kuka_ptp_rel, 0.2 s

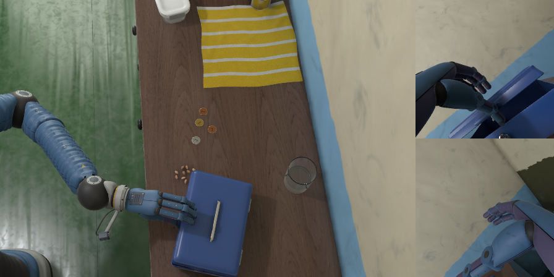R joints 52 43 -6 139 32 -83 125, 638 -273 443, 73 69 -3, 69 -73 -4, 116, tips 15 -27 139, 23 111 142, 6 111 142, -11 111 137. L joints 42 31 -43 119 -15 -46 55, 792 49 98, 81 -25 -54, -51 16 -84, 57, tips 15 -6 144, 23 -77 142, 6 -77 142, -10 -78 137. Torso joints 267. Camera 761 -330 1484, 8 40 -91, 99 -10 4

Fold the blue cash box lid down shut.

L: PTP_REL {A1 -1.15, A2 0.08, A3 0.40, A4 0.50, A5 -1.09, A6 0.62, A7 0.45}
L: GRIP(54.9)
